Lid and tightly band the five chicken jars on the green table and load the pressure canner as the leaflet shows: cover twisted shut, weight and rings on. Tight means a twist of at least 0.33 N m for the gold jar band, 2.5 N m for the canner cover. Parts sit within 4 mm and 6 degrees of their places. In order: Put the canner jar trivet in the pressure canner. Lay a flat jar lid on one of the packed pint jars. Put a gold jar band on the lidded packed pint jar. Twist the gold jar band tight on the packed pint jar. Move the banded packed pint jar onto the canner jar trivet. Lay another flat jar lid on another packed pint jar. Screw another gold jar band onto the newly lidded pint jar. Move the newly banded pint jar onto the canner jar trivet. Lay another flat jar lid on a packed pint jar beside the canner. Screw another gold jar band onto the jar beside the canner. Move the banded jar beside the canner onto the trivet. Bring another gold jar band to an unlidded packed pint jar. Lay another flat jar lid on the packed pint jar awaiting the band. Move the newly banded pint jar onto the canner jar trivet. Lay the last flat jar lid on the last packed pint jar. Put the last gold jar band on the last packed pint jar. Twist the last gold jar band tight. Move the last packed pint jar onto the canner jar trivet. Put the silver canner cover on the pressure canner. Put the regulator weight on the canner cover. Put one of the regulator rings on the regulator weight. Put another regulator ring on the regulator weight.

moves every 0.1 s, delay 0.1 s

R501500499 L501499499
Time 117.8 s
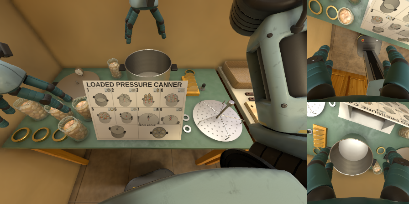C553 R494547360500600500404500471112t519434631i519566631m481566631r481434631e544510305 L428560288500600500596500529112t519566631i519434631m481434631r481566631e384519227 E483553

L501500499
Re500498501 Le499498501
Re503494502 Le499495501
Re505490502 L501500499e498492501
Re506488503 Le498490501
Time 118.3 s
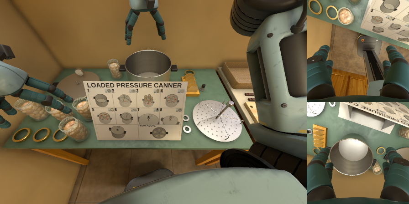C553 R494550360500600500404500471112t519434631i519566631m481566631r481434631e545511305 L428563288500600500596500529112t519566631i519434631m481434631r481566631e383520227 E483553

R502501498e506485503 Le497488501
Re507483504 Le497486501
Re507481504 Le496484502
Re506480505 Le496483502
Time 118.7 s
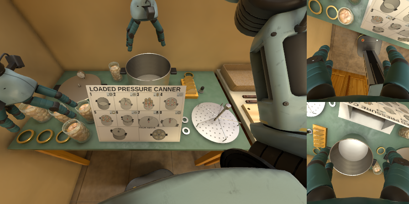C553 R494556360500600500404500471112t519434631i519566631m481566631r481434631e548511306 L428569288500600500596500529112t519566631i519434631m481434631r481566631e382522228 E483553

Re505479505 Le496482502
Re505480505 Le496482502
R501499499e504480505 Le497482503
Re503481505 Le497482503
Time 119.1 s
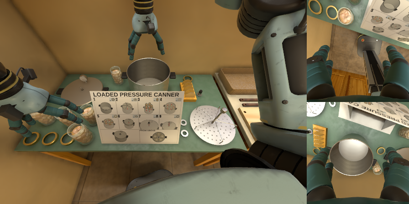C553 R494565360500600500404500471112t519434631i519566631m481566631r481434631e550512307 L428578288500600500596500529112t519566631i519434631m481434631r481566631e381525228 E483553

Re502482505 Le497483503
Re502484504 Le498484503
R501499499e501487504 L501499499e498486503
Re500490503 Le499488502
